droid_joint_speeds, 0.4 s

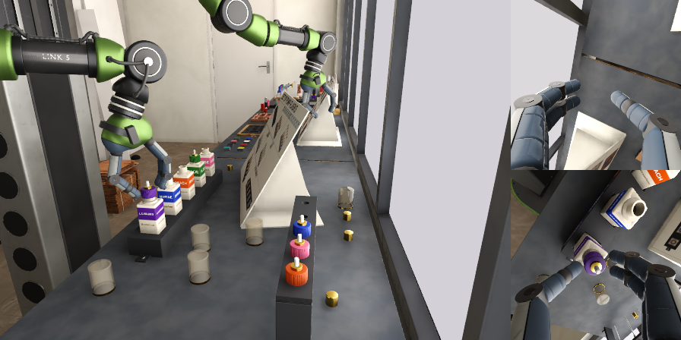R joints -38 -29 114 -4 -112 -8, 214 -119 135, 15 15 -98, 68 70 22, 35, tips 0 -27 145, 12 25 146, -12 25 146. L joints 37 34 49 -7 -103 -29, 554 558 180, 34 -1 -94, -93 -17 -34, 40, tips 0 29 146, 12 -28 147, -12 -28 147. Torso joints 819. Base. Camera 550 -711 377, -18 93 -32, 98 18 -2

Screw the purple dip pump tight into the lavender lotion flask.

[-0.18, -0.08, 0.04, -0.72, 0.65, -1.97, 0.73, 0.000, 0.000, 0.000, 0.000, 0.000, 0.000, 0.000, 0.000, 0.000, 0.00, 0.00, 0.00, 0.00, 0.00, 0.00, 0.68, 0.000, 0.000, 0.000, 0.000, 0.000, 0.000, 0.000, 0.000, 0.000, 0.000, 0.000, 0.000, 0.000]
